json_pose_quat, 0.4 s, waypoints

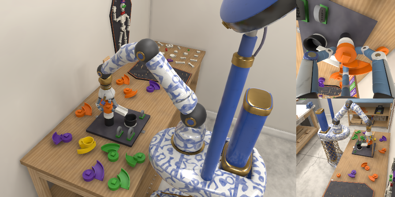R 547 -100 138, 2 -9 -100, 98 -20 4, 53, tips 0 -34 146, 30 18 146, -30 18 146. Base. Camera -30 819 999, 28 -75 -59, -93 -38 5
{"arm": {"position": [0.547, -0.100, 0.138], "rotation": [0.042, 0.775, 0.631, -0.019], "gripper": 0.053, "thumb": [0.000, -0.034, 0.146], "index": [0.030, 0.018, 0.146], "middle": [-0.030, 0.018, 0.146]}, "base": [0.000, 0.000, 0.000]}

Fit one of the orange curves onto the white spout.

{"arm": {"position": [0.547, -0.101, 0.124], "gripper": 0.038, "thumb": [0.000, -0.006, 0.134], "index": [-0.003, -0.002, 0.128], "middle": [0.002, -0.002, 0.129]}}
